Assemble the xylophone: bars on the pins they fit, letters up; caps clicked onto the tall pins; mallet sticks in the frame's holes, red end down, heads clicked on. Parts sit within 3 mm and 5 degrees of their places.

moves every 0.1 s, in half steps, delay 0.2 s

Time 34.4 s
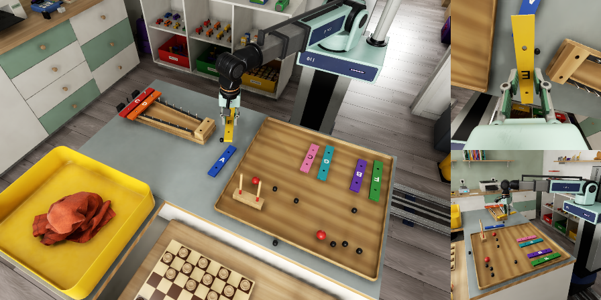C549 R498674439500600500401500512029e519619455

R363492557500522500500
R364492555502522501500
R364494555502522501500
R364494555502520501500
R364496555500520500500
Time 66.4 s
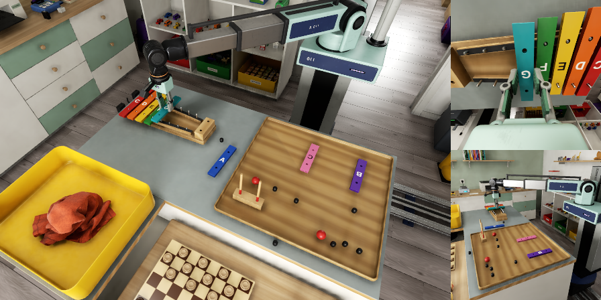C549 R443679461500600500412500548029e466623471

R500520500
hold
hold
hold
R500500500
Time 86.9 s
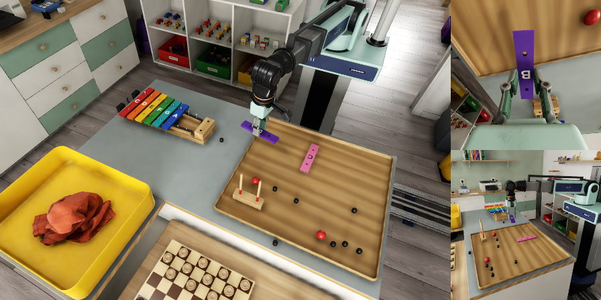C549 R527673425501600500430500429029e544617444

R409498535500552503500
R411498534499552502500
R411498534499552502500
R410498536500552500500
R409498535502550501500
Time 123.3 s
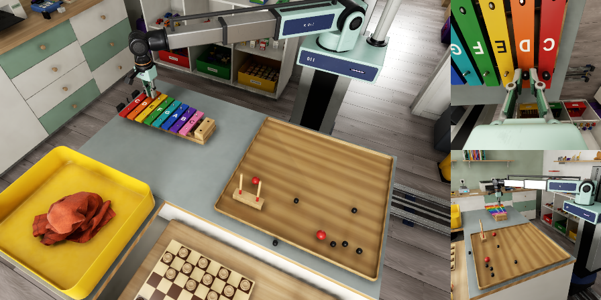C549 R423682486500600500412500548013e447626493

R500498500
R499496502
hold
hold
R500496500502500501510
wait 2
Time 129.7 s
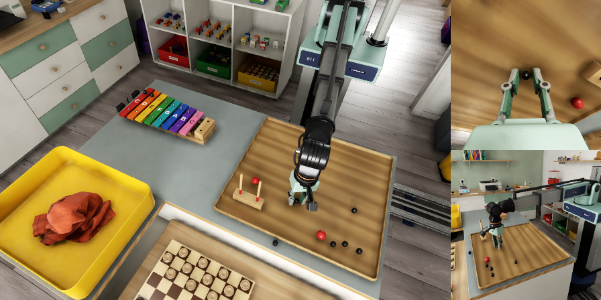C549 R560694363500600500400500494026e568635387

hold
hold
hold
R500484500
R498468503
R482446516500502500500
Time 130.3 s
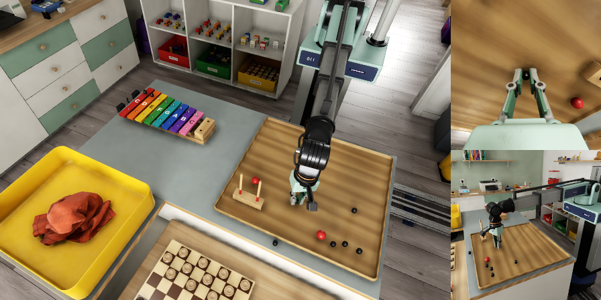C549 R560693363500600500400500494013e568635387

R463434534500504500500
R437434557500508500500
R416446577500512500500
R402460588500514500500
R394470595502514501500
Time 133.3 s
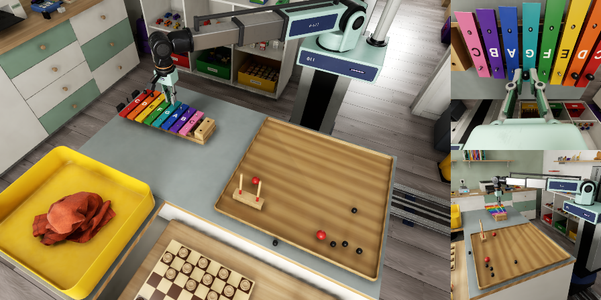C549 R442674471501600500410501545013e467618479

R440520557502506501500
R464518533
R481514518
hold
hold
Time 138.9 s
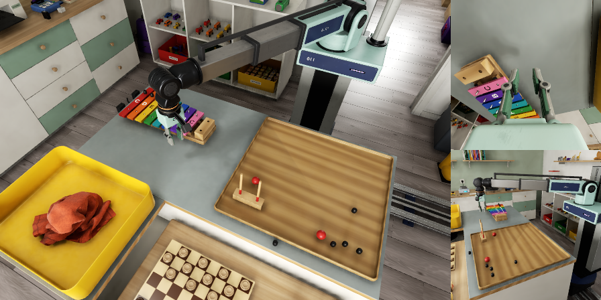C549 R461672407500600500430500429026e481616421

R561502413500450500500
R562502416498450499500
R564502416498450499500
R565502419498450499500
R567502418500448500500
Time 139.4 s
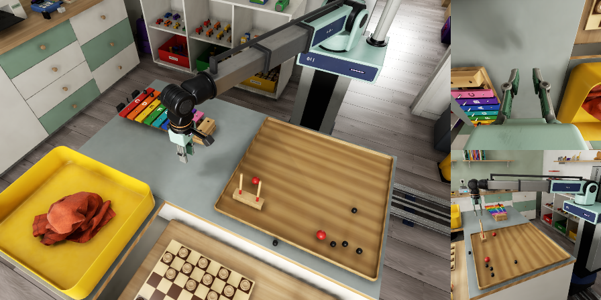C549 R474672388500600500462500408026e491616406

R571502421500448500500
R572502422500450500500
R575502424500450500500
R576502427500450500500
R577502429498450499500
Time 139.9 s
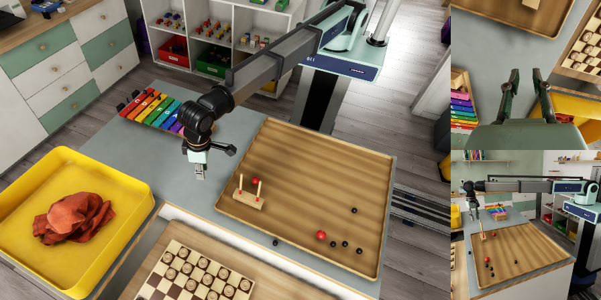C549 R488673372500600501496501400026e503617391

R579502430498450499500
R579502430498450499500
R580502431500450500500
R582502432500450500500
R582504432500450500500
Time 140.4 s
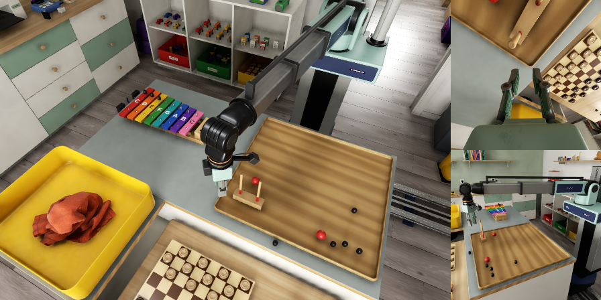C549 R502673359500600500527500404026e517617378

R583506433500450500500
R581508434500450500500
R581510434500448500500
R581512434498448499500
R581518434498450499500
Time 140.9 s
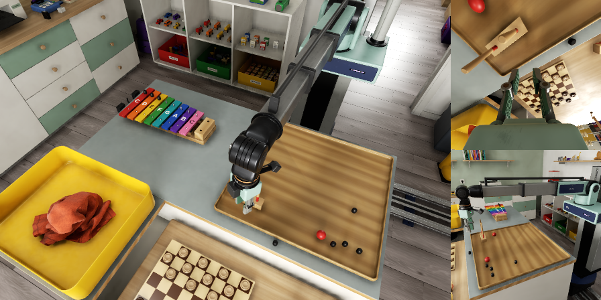C549 R518674345500600501559501419026e531618366

R579522435498450499500
R573528440500454500500
R564534449500460500500
R544536464500472500500
R529534477
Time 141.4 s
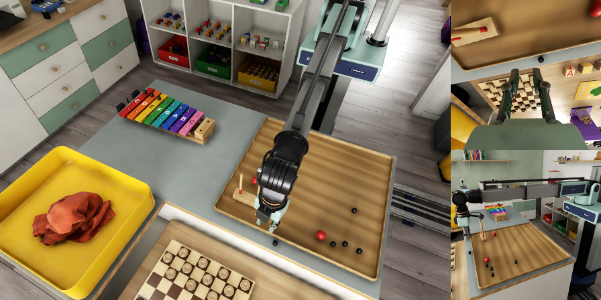C549 R535679331500600500584500446026e544622354

hold
R505512497
hold
hold
hold
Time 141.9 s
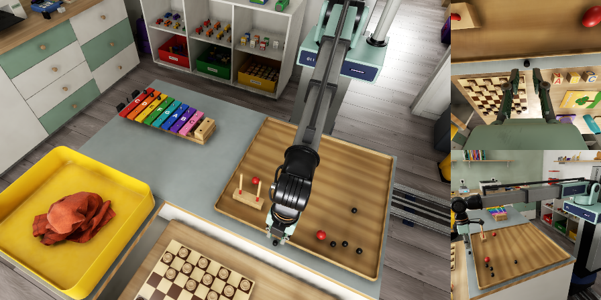C549 R538683328500600500588500452026e547626351

R500518497
R500536497
R499552494
R500556497
R500548497
R500538500
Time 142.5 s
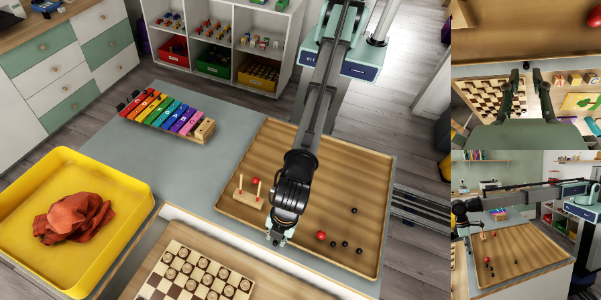C549 R538689328500600500588500452026e547632351

hold
hold
hold
R500502500500500500473
hold
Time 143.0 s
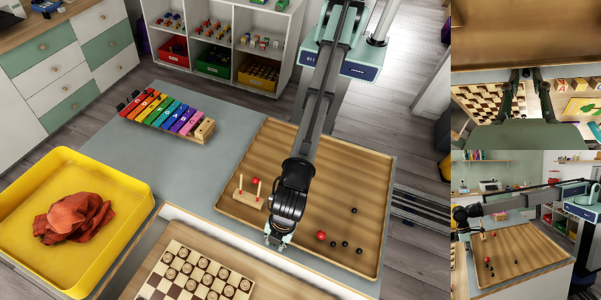C549 R538695328500600500588500452026e547636351

hold
hold
hold
hold
hold
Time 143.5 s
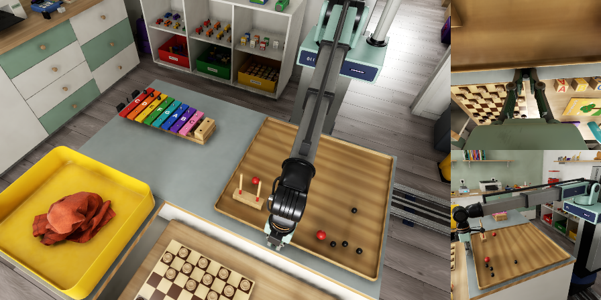C549 R538695328500600500588500452013e547636351

hold
R500484500
R497466500
R488442508500508500500
R477430520500516500500
R459432536500530500500
R443442549500540500500
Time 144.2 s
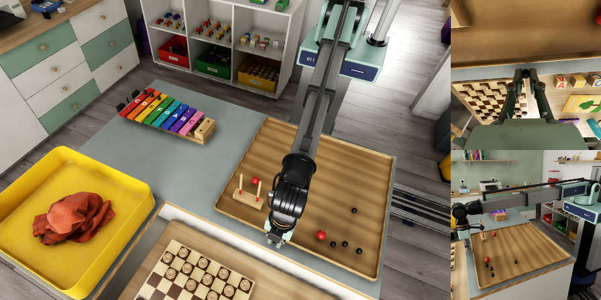C549 R536686329500600500585500448013e546630352

R431456558500548500500
R426468564500552500500
R422476566500552500500
R421482567500552500500
R421486567500552500500
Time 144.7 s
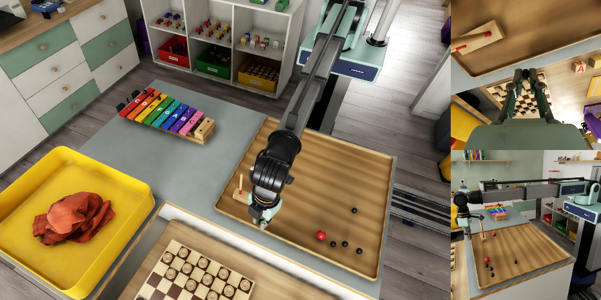C549 R522678341500600500563500423013e535622362

R421488567500552500500
R420490569502552501500
R420492569502552501500
R421496570502552501500
R421496570500552500500
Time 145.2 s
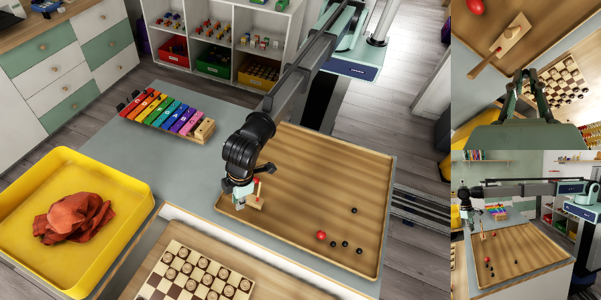C549 R508676354500600500535500406013e521620375

R423496571500552500500
R423496571500552500500
R426498574500552500500
R427498575500552500500
R429496579500552500500
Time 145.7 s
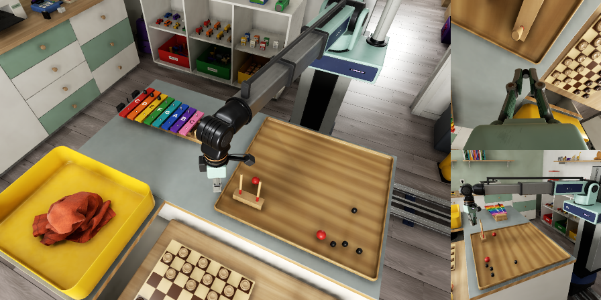C549 R493675368500600500499500400013e508619388

R431496581502552501500
R433496582502552501500
R434496583502552501500
R438496584500552500500
R439496587500552500500
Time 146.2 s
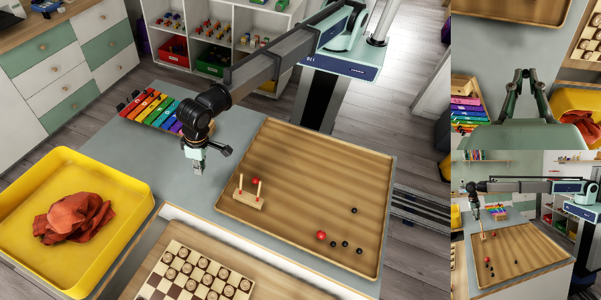C549 R479674384500600500464500407013e496618403

R443496588500552500500
R445496589500552500500
R448496591500552500500
R449496593500552500500
R451498594502552501500
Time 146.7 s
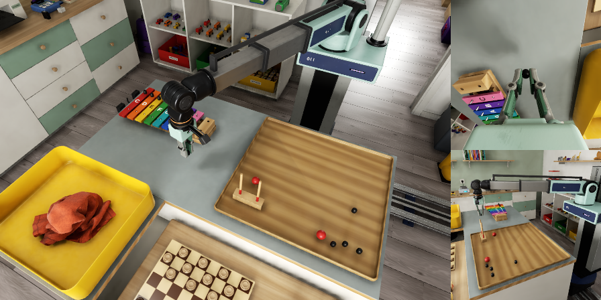C549 R468674402500600500433500426013e486618419

R454498594502552501500
R457496596502552501500
R458496597500552500500
R463496598500550500500
R464496599500552500500
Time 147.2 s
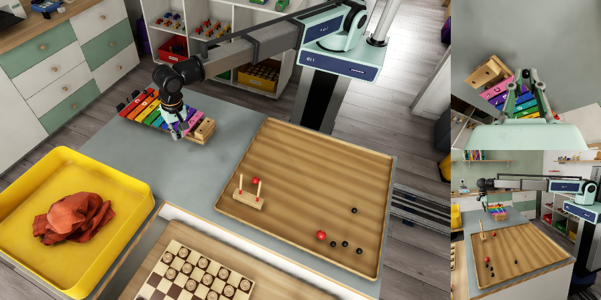C549 R459673421500600500411500455013e479617436

R464496599500552500500
R466496601500552500500
R466498601500552500500
R469500600502552501500
R467500599502552501500
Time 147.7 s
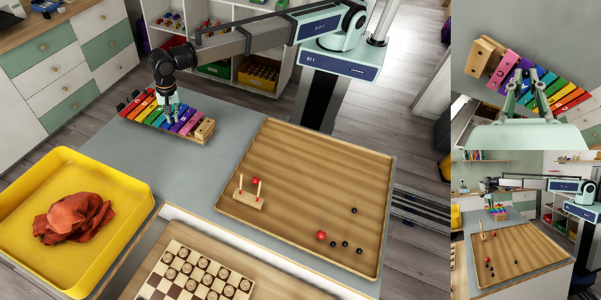C549 R451672443500600500400500493013e473617454

R467502599502552501500
R467504599500552500500
R467506599500550500500
R470510596500550500500
R472514590500546500500
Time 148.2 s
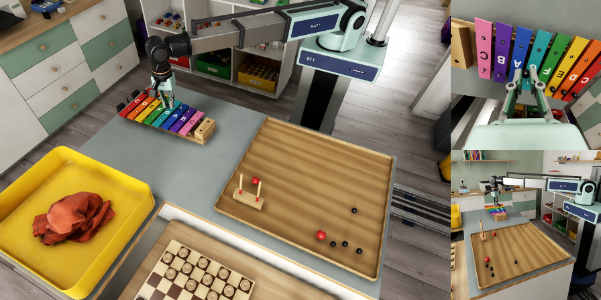C549 R445673463500600500404500528013e468617472

R477518574500536500500
R482522558502524501500
R488520534
R494516518
R497508508500502500500
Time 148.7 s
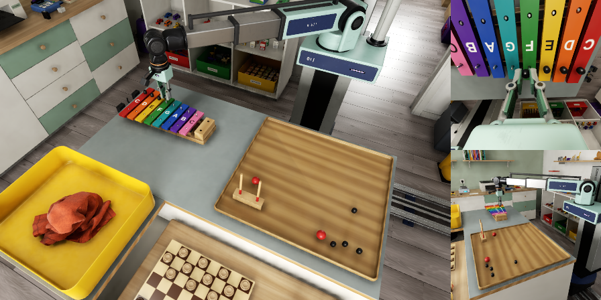C549 R441677476500600500412500547013e465620484

hold
hold
hold
R501504498
R501510498
R498516499
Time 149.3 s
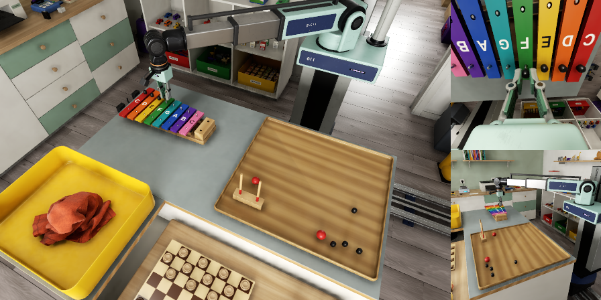C549 R441677476500600500412500548013e464621485

R498520499
R498522499
R500524500
R500524500
R500522500
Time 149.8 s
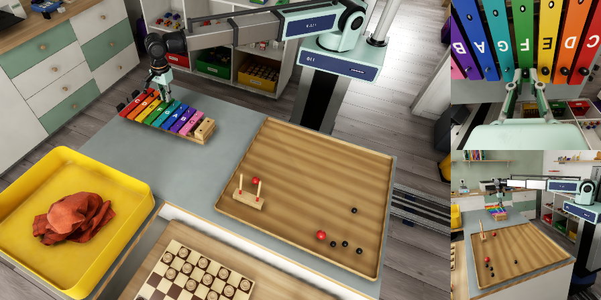C549 R441681476500600500412500548013e464624485

R500516500
R500512500
R500504500
R500496500
hold
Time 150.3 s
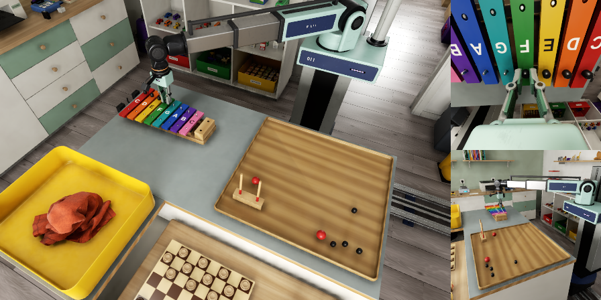C549 R441682476499600500412499548013e464625485

hold
hold
R500494500500500500511
hold
hold
hold
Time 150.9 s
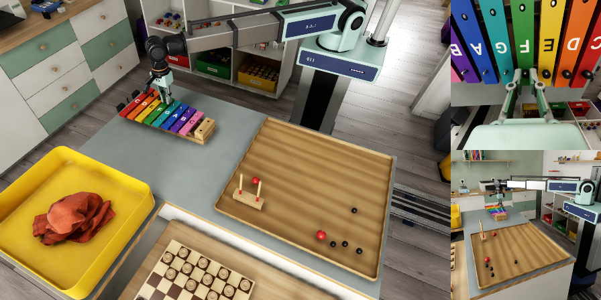C549 R441682476500600500412500548017e464625485

hold
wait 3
R500486500
R505470497
R522458479500496500500
R543454455500490500500
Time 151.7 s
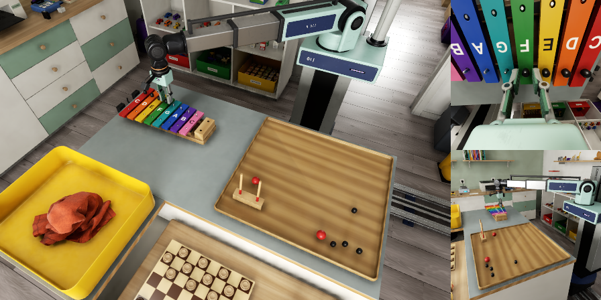C549 R441680476500600500412500548024e464623485

R567462428500482500500
R585472412500476500500
R595484399500470500500
R601490396500468500500
R602492394500468500500
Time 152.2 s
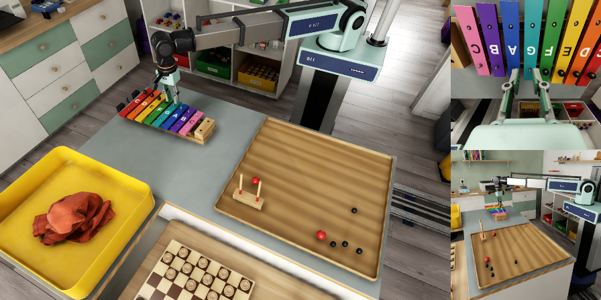C549 R455673461500600500406499535024e476617473

R602494394498468499500
R601496396498468499500
R601498396500468497500
R601498396501468498500
R600498393500468500500
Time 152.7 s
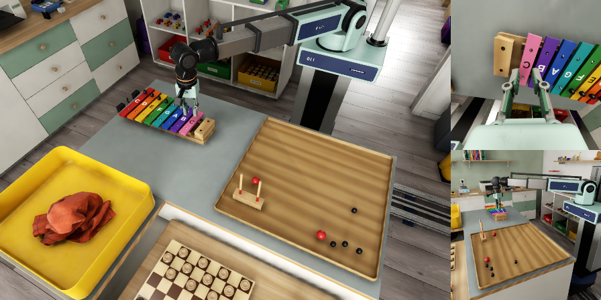C549 R473672441500600500401500515024e494616455

R600498393500468500500
R602500394498468499500
R602500394498468499500
R602502394498468499500
R602502394500468500500
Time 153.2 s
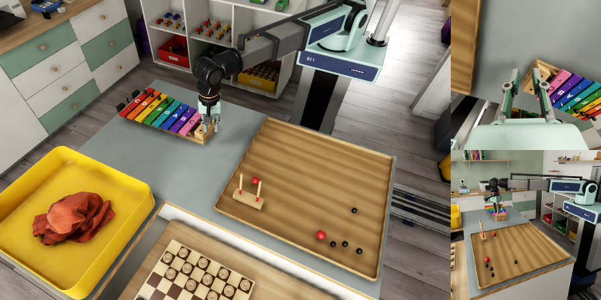C549 R495672418500600500400500490024e511616437

R601502396500468500500
R601502396500468500500
R601502396498470499500
R600502393498468499500
R600502393498468499500
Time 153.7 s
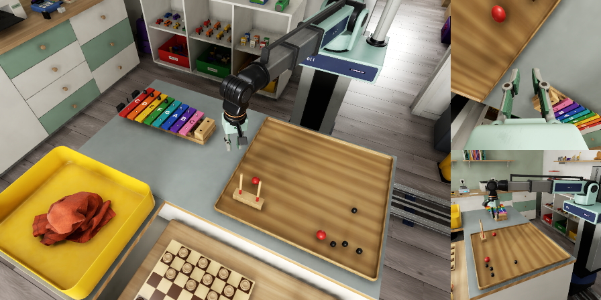C549 R515672396500600500405500469024e529616418

R602502394498468499500
R602504394500468500500
R602504394500468500500
R602506394500468500500
R602506394498468499500
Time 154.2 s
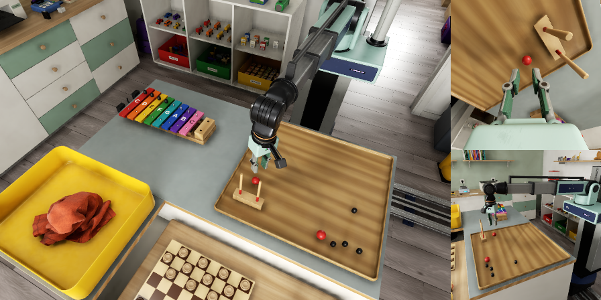C549 R535673375499600500414500449024e545617399

R601506396498468499500
R599508395498468499500
R600510393500468500500
R602512394500468500500
R602514394500470500500
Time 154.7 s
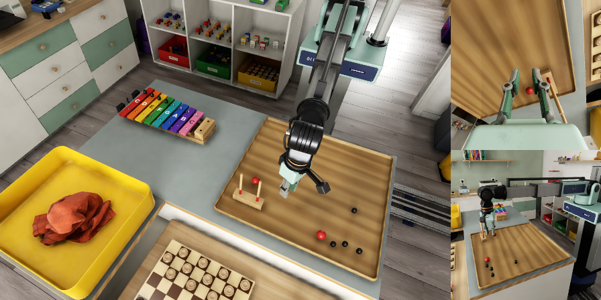C549 R555674353499600500428500431024e562618379

R601516396498468499500
R599520398500470497500
R591524404500470497500
R582528417500474500500
R559528439500482500500
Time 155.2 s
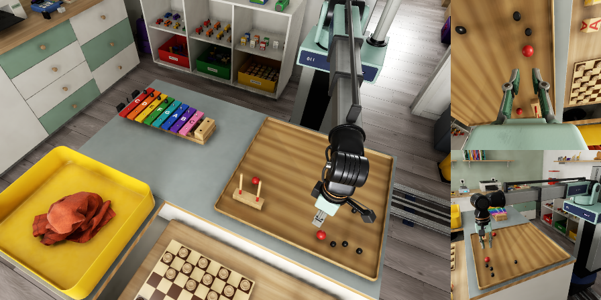C549 R574678333500600500444500417024e579621359

R537528463
R518520481
hold
hold
hold
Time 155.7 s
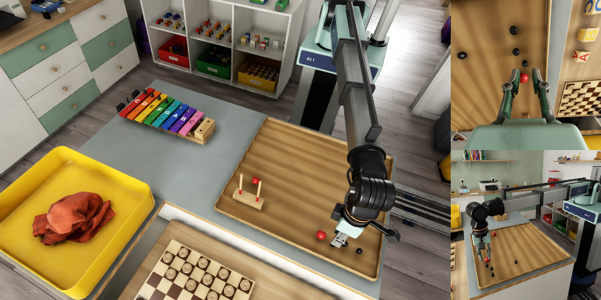C549 R581682326500600500449500414024e585625351

hold
R502518501
R500534503
R500552503
R500556503
R502548501
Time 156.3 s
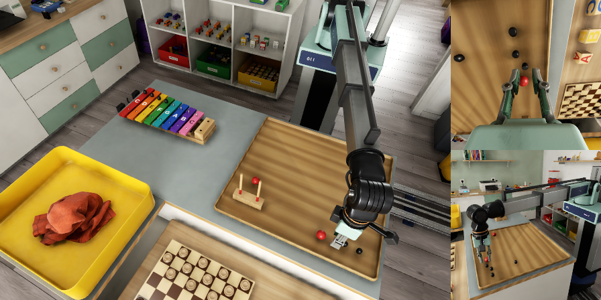C549 R581688327500600500449500414024e585629351

R500536500
R500520500
hold
hold
R500500500500500500476
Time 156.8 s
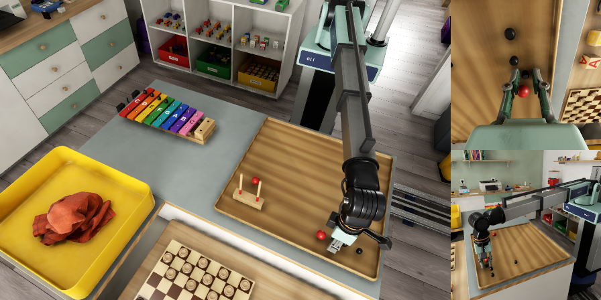C549 R581694327500600500449500414024e586635351

hold
hold
hold
hold
hold
hold
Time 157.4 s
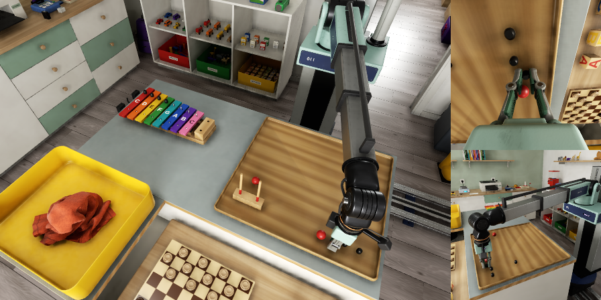C549 R581693327500600500449500414013e586635351

hold
R500486500
R498470503
R484448518500504500500
R466434537500510500500
R441436561500520500500
R424448583500526500500
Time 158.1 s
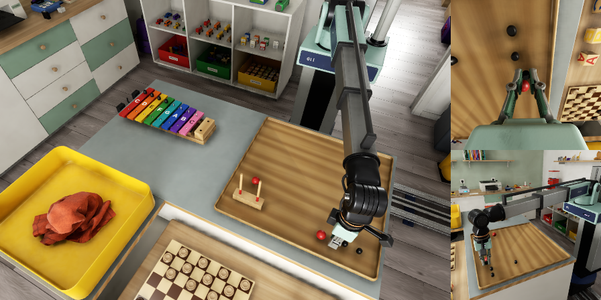C549 R579687329500600500448500415013e584629353

R411460596500530500500
R404470602500532500500
R402476604500534500500
R401480605500534500500
R401484605502534501500
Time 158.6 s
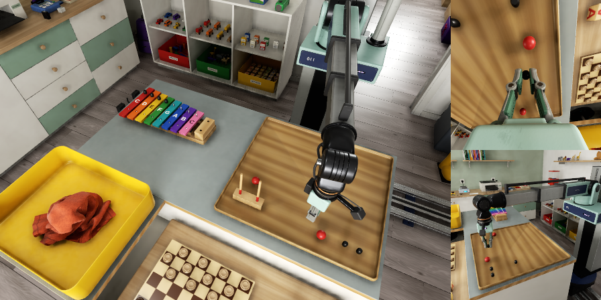C549 R560678349500600500430500429013e569622371

R401486605502534501500
R401488605502532501500
R401490605500532500500
R401492605500532500500
R401492605500534500500
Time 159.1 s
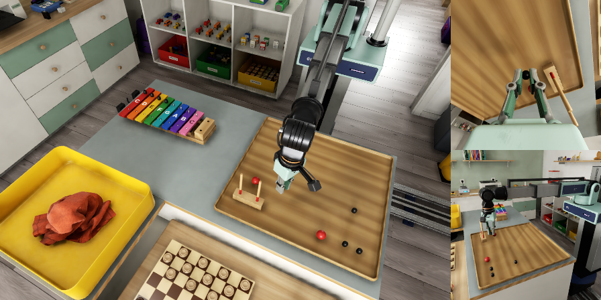C549 R542675368500600500417500445013e553619391

R400494607502534501500
R400494607502534501500
R400494607502532501500
R401494605500532500500
R401494605500532500500
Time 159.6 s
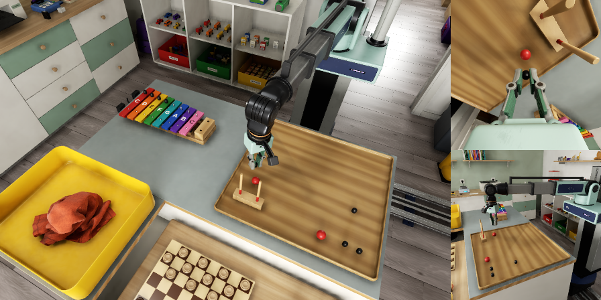C549 R522674390500600500406500466013e536618411

R401496605500534500500
R400496607502534501500
R400496607502534501500
R400496607502534501500
R401498605502532501500
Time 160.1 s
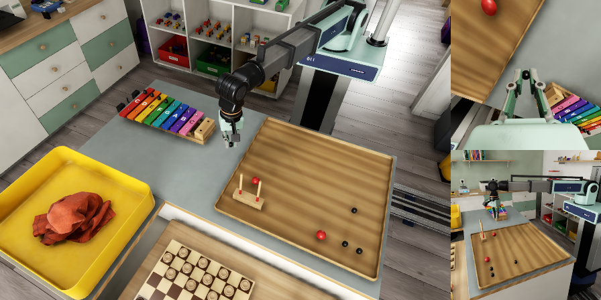C549 R501673413500600500400500490013e519617430

R401498605502532501500
R401498605502532501500
R400498607500534500500
R400500607500534500500
R400502607500534500500
